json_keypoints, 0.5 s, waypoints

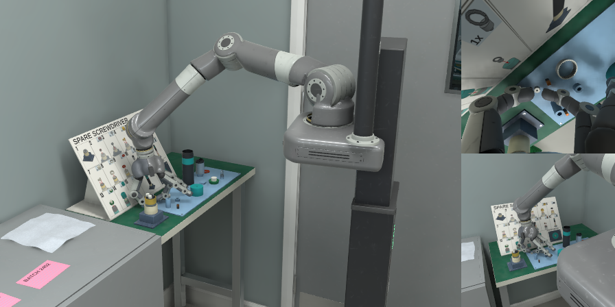R 655 -25 12, -10 -7 -99, -79 -61 12, 12, tips 0 -19 158, 30 124 157, 0 16 160, -30 123 158. Base. Camera -199 1776 899, 29 -90 -34, -95 -30 0
{"arm": {"points": [666.5, -16.3, 131.2, 667.2, -15.2, 10.1, 641.9, -34.6, 14.1], "thumb": [0.0, -19.0, 157.5], "index": [30.3, 124.3, 156.8], "middle": [0.0, 16.4, 159.8], "ring": [-30.3, 123.4, 158.3]}, "base": [0.0, 0.0, 0.000]}

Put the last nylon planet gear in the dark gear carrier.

{"arm": {"points": [666.5, -16.4, 126.6, 663.5, -18.3, 6.2, 645.9, -31.9, 8.9], "thumb": [0.0, -14.5, 157.5], "middle": [0.0, 11.9, 159.8], "ring": [-30.3, 125.0, 157.1]}, "base": [-0.1, 0.0, 0.000]}
